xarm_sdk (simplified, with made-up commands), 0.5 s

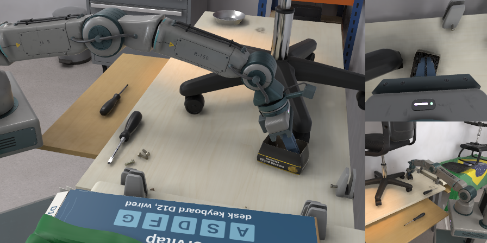R 657 -564 788, 34 -31 -89, -68 -73 -1, 4. Camera -17 -1201 1411, 43 74 -52, 87 -50 1
arm.set_servo_cartesian([657.2, -564.2, 787.7, -179.3, -27.3, -43.4])
arm.set_gripper_position(27)

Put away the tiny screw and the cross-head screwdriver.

arm.set_servo_cartesian([654.1, -556.2, 769.5, -179.4, -27.4, -43.4])
arm.set_gripper_position(0)
